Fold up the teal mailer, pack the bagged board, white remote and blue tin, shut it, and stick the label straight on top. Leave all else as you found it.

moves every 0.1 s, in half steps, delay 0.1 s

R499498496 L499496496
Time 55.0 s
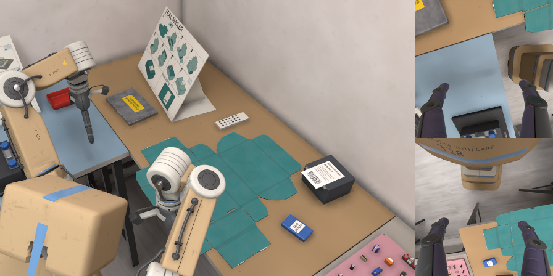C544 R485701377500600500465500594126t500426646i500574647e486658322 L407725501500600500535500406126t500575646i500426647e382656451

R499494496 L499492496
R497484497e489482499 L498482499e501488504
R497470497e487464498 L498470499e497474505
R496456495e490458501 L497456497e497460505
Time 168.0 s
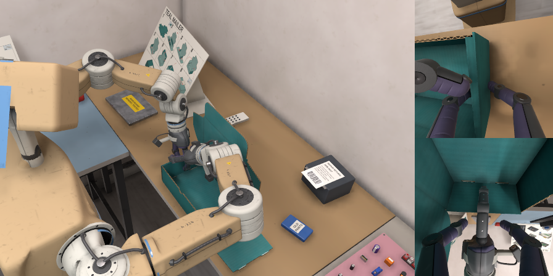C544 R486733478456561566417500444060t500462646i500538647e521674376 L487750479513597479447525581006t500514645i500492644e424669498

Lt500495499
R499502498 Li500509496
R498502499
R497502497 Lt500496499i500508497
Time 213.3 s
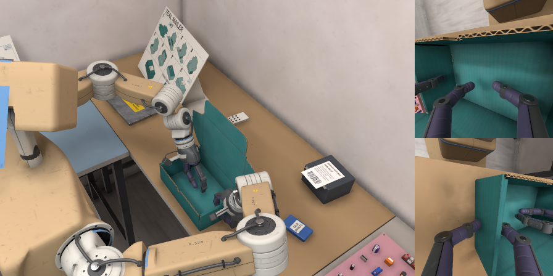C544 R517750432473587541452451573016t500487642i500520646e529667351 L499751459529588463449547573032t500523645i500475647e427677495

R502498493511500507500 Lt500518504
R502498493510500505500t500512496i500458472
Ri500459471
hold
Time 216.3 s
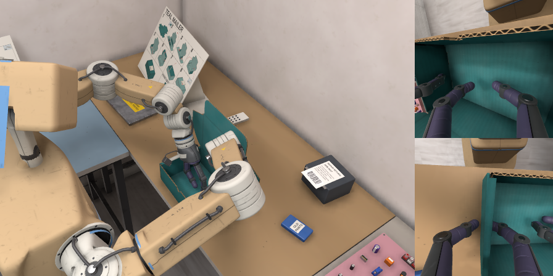C544 R517750432495599509446490583013t500483644i500512642e518656375 L499751459528588463449547572031t500523646i500475647e427677495

R501448496521500514500
R502426493532500522500t500496502i500507504 Lt500518503
R503430491542500527500t500497502i500509505
R501446496548498533500i500508504e538528384
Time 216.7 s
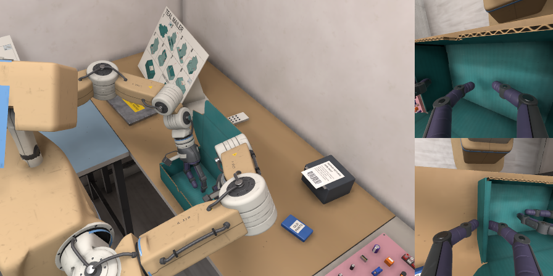C544 R517740432486597522447474581015t500482644i500514643e523654364 L499751459528588463449547572031t500523645i500475647e427677495

R492462507558498541500i500503501e532558386
R486468517563500541500 Lt500517503
R491478513545500530500
R495488506521500514500
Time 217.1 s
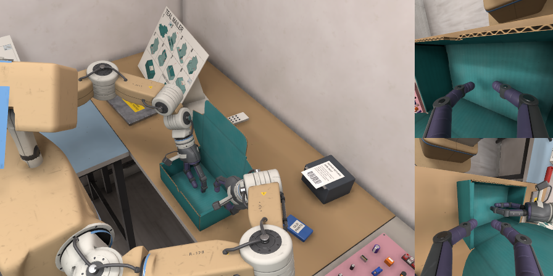C544 R515731434463575556459433562024t500480646i500521647e530664341 L499751459528588463449547572032t500524645i500475647e427677495

hold
Lt500516503
hold
hold
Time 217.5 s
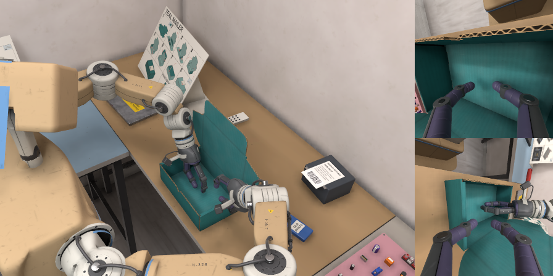C544 R515729435459567562464426556024t500480646i500520647e530667337 L499752459528588463449547573032t500524645i500475647e427677495

R498504501506500505500 Lt500516504
R496512499511500507500
R495518497510502505500
R496520499
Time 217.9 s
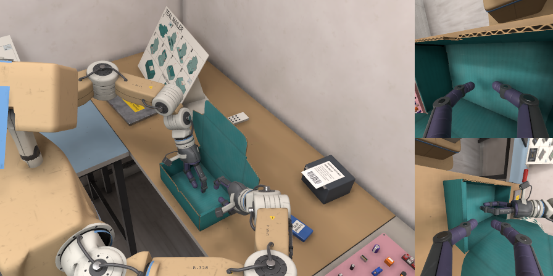C544 R514732435457562566466421552024t500480646i500520647e530671335 L499752459528588463449547573032t500524645i500475647e427677495

R498520501
R498522499
R498520499t500495502 Lt500515504
R496518501t500491503
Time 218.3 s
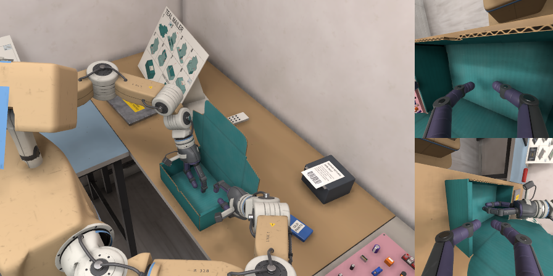C544 R515735434457561567467421551016t500488643i500520647e530673335 L499751459528588463449547573032t500524645i500475647e427677495

Rt500487504
Rt500484505 L496512499t500515504
Rt500482506 L496506499
R496508501t500480507 L494494500
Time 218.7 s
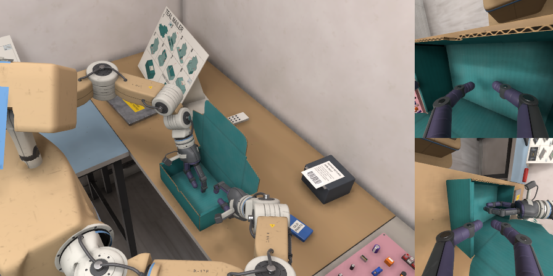C544 R515735434457561567466421551015t500489642i500520647e530674335 L499751459528588463449547573032t500524646i500475647e427677495

R496498501t500478507 L490472503
R496486501t500476507 L486448510
R496472501t500477505 L477416522t500501500e475444522
R497460497t500481503 L466396531t500490498e466436531
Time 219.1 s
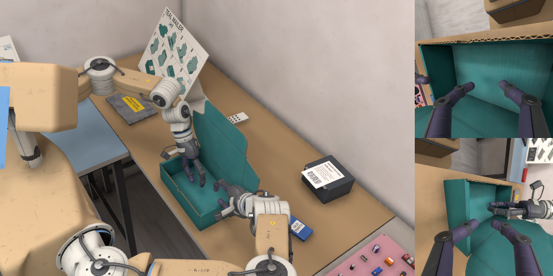C544 R514733435457561566467421552025t500479647i500520647e530673335 L498744460528588463449547572046t500538649i500475647e425674497

R492448488 L457392538t500488498e459436529
R488442483t500501500 L459404538t500492498
R490462486t500512498 L472442523
R494484494t500514497 L486476510
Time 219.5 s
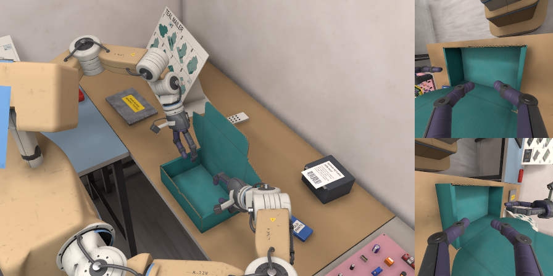C544 R513723432457562566467421552035t500469648i500520647e530668330 L490723468529588463450547572034t500526646i500475647e416660504

Rt500510498 L495492504
Rt500505499
hold
hold
R499472496502496485500 L476502505470484505500
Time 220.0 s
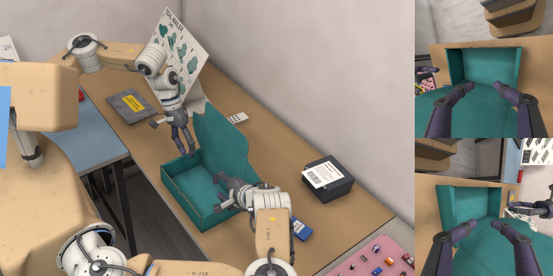C544 R513722432457561566467421552025t500479646i500520647e529668330 L490723469528588462449547572034t500525646i500475647e415659504

R502450493502492472500 L454504514441468512500
R499460496500492479500 L438502531429460515500
L433496541429458515500
L423494557427456516500
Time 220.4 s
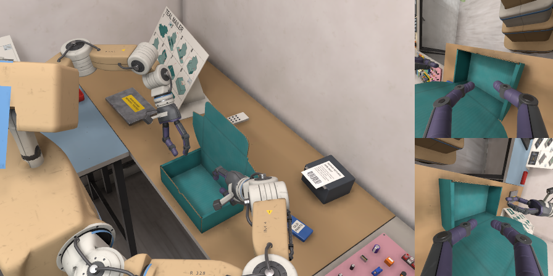C544 R514716431463566565455426549025t500479646i500520647e529662329 L483723471532575441435562543034t500526646i500475647e404670514

R498498499500500500500 L413492571429456515500
L395490582432454517500
L386486585441458518500
L379482583449462518500
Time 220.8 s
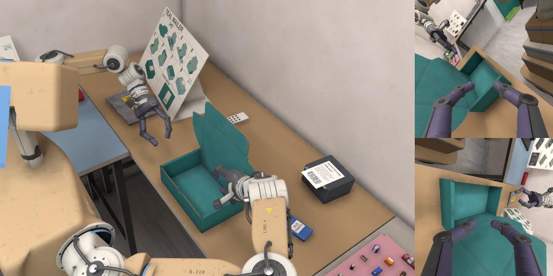C544 R514716431463566565455426549025t500479646i500520647e529662329 L466721485548545425422562488034t500526646i500475647e377686521

L379480575455466518500
L379476564464470519500e382476475
L390474550472476517500
L421478530483484512500
